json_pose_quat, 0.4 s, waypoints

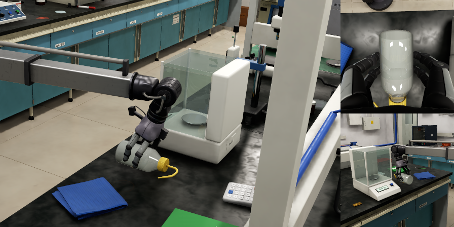R 271 -928 843, 0 34 -94, 100 0 0, 68, tips 18 -43 147, 18 40 146, -18 40 146, -18 -42 147. Camera -945 -1608 1573, 83 40 -39, 46 -89 7
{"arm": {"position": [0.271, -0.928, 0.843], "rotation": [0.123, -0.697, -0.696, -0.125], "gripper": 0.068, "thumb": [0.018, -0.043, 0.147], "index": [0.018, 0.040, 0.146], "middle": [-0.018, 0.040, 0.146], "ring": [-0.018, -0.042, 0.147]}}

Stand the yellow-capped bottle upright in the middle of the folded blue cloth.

{"arm": {"position": [0.272, -0.928, 0.918], "gripper": 0.053, "thumb": [0.018, -0.032, 0.146], "index": [0.018, 0.022, 0.144], "middle": [-0.018, 0.022, 0.143], "ring": [-0.018, -0.022, 0.144]}}
